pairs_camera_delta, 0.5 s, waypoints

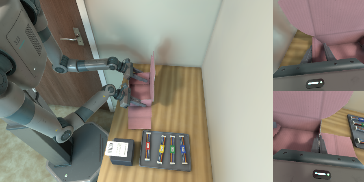R 49 88 1192, 83 35 44, -1 79 -62, 2. L 65 -93 1302, 85 33 42, 0 78 -63, 43. Base. Camera 1794, -5 -62 -78

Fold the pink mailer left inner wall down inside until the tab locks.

R: position x=-1 y=-1 z=+0 rotation rx=+0.0 ry=-0.6 rz=-0.7 grip=-2 | L: position x=+5 y=+1 z=+18 rotation rx=+0.5 ry=+0.4 rz=-0.5 grip=-17 | base forward=+0 left=+0 turn_left=+0.0
